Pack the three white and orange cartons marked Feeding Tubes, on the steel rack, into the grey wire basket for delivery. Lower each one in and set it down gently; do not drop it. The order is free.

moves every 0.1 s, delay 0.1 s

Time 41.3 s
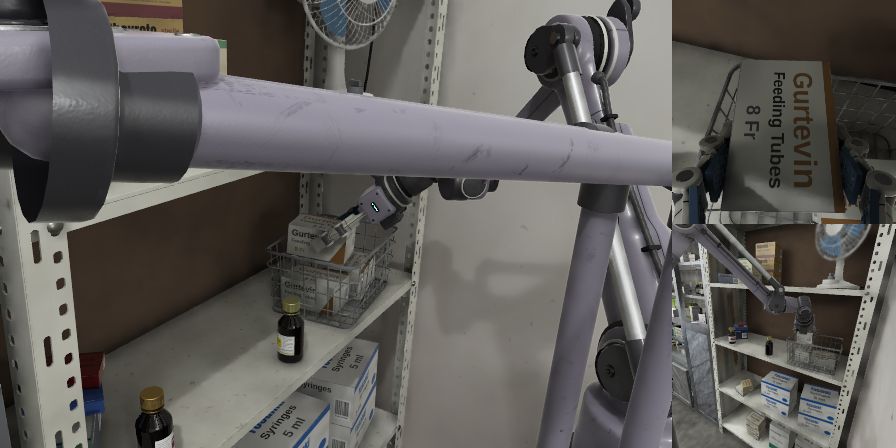C519 R501596492426565520527500596070

R503520502499503497500
R501518500
R500515499
R500512499
R500508500
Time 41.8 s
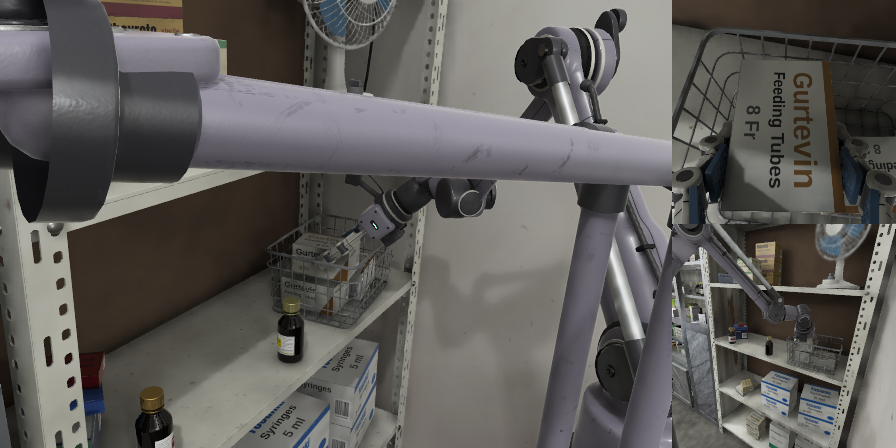C519 R502605492430567523530500595070

R500505500
R500503500
hold
R500501500500501499500
hold
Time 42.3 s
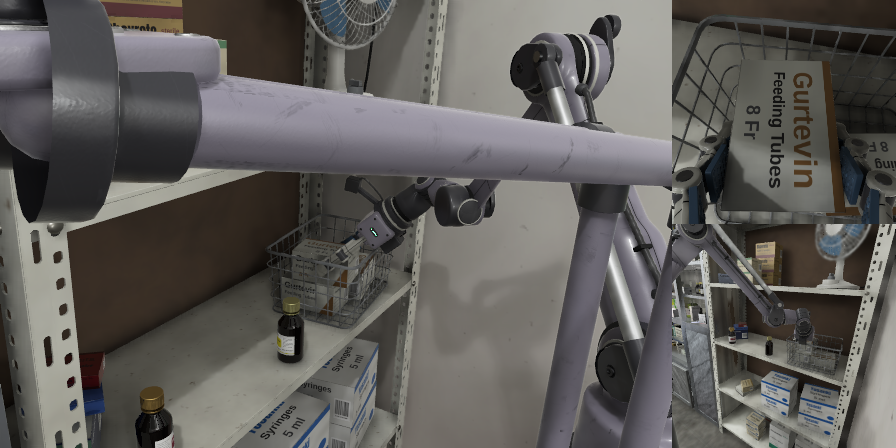C519 R502607492430567523531500595070

hold
R500501500500500500510
R500501500500500500508
hold
hold
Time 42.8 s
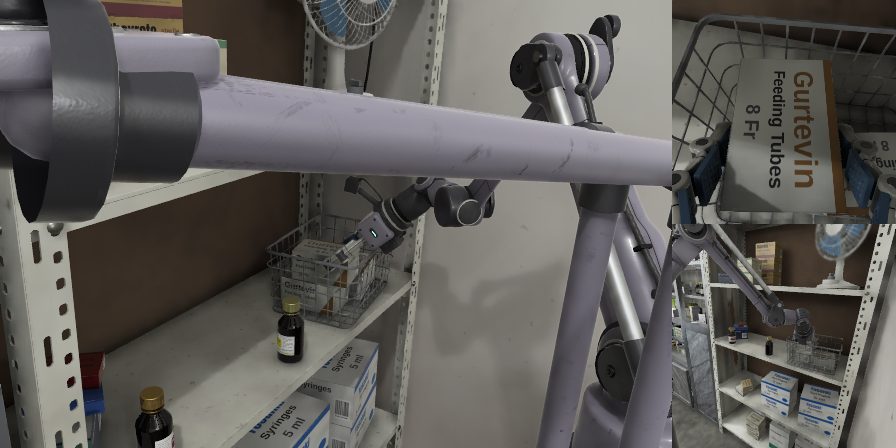C519 R502607492430567523531500595078

R501499500
R502492499
R504485499
R505481498
R507478497500500501500
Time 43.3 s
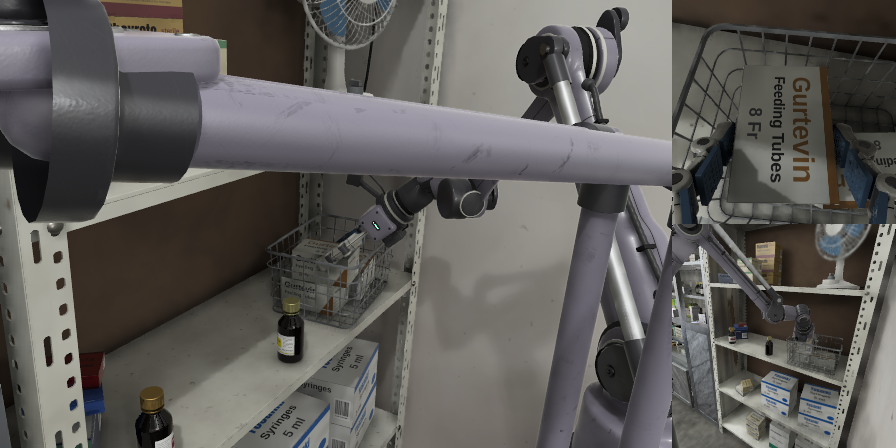C519 R503602492430568523531500595078

R512478494
R518479491501500501509
R525482486
R531485482500500501528
R533487480
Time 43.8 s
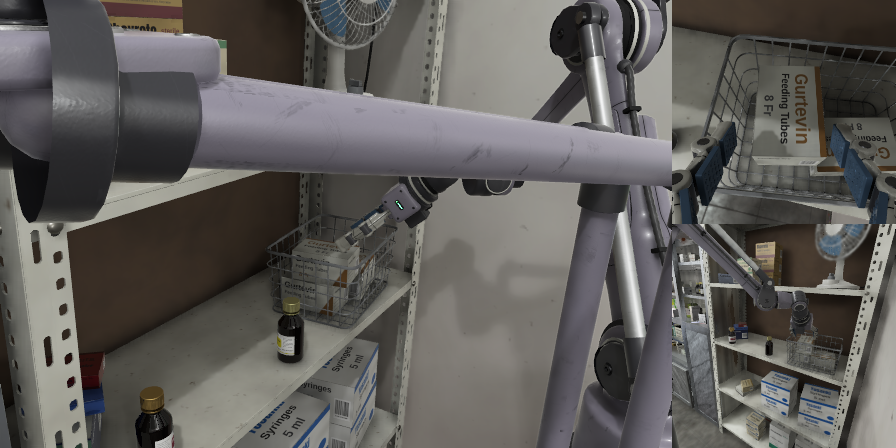C519 R514591486429566523531500595078

R531488482
R524491486499500499500
R516494490
R508497495
hold
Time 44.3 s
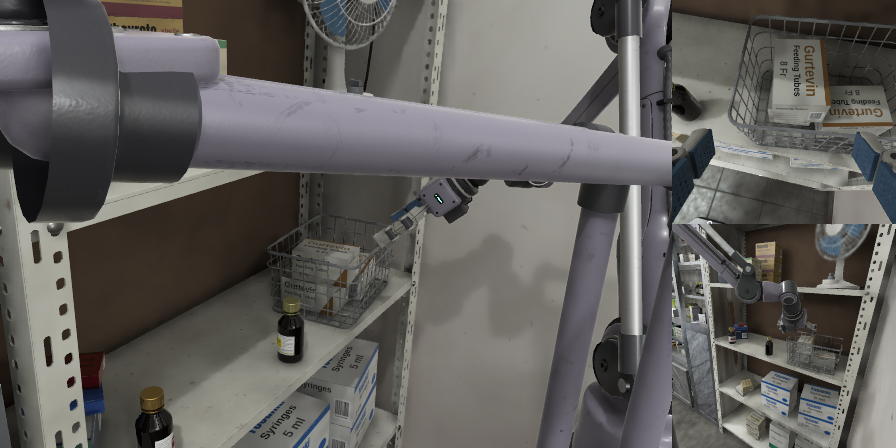C519 R526587479429567523531500595106

hold
hold
hold
hold
hold
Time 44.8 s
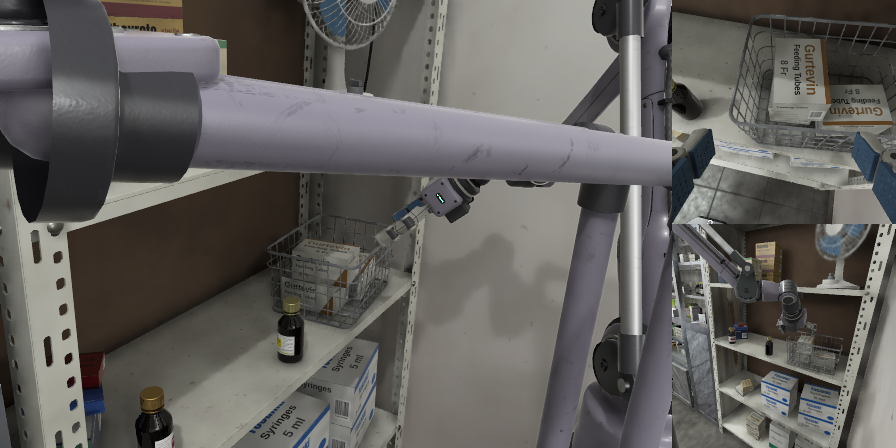C519 R526587479429567523531500595106

hold
hold
hold
hold
hold
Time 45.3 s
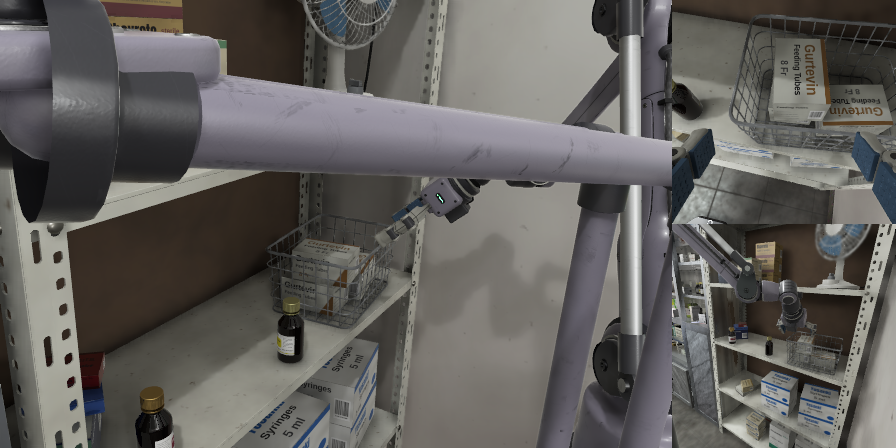C519 R526587479429567523531500595106

done
